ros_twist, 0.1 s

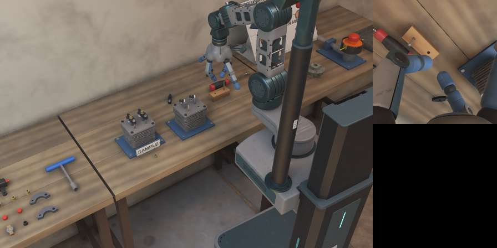R 504 42 955, 0 0 -100, -11 99 0, 18, tips 0 -18 157, 124 0 138, 0 18 157, -124 0 138. Base. Camera -764 876 2018, 66 -35 -66, -49 -87 -2

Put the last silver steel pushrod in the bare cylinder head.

twist: {linear: {x: 0.074, y: -0.153, z: -0.082}, angular: {x: 0.04, y: 0.07, z: 0.03}}
gripper: {position: 0.017}
thumb: {thumb_x: 0.000, thumb_y: 0.000, thumb_z: 0.000}
index: {index_x: 0.000, index_y: 0.000, index_z: 0.000}
middle: {middle_x: 0.000, middle_y: 0.000, middle_z: 0.000}
ring: {ring_x: 0.000, ring_y: 0.000, ring_z: 0.000}
cmd_vel: {linear: {x: 0.000, y: 0.000}, angular: {z: 0.00}}
